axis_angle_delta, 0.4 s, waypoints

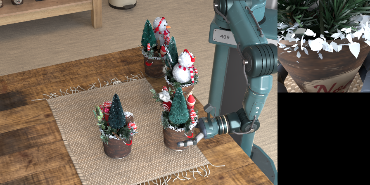R 490 -95 63, 50 -86 -12, -87 -50 0, 85, tips 0 -50 123, 10 50 123, -10 48 124. Camera 1567 178 1021, -76 -29 -59, -36 93 2

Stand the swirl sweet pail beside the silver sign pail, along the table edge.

position: -5.8 3.5 0.0; rotation: -0.46 0.05 -0.89 0.1; gripper: 7.0; thumb: 0.0 3.1 -0.1; index: 0.0 -2.6 0.0; middle: 0.0 -2.7 -0.1
